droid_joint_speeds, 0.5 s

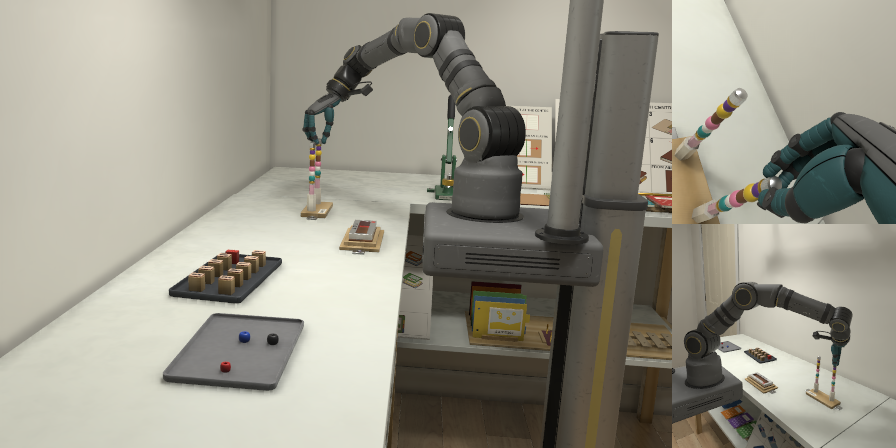R joints 55 39 4 68 36 71 -93, 445 -334 974, 0 0 -100, 87 49 0, 8, tips 12 28 105, 21 48 106, 6 48 106. Torso joints 517. Base. Camera 181 1402 1174, 12 -97 -23, -99 -13 3

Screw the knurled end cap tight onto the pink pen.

[-0.44, -0.57, -0.34, 0.88, -0.08, -1.18, 1.39, 1.00, 0.003, 0.029, -0.009, -0.002, -0.014, -0.004, -0.002, -0.008, -0.006, 0.000, 0.000, 0.000, 0.000]
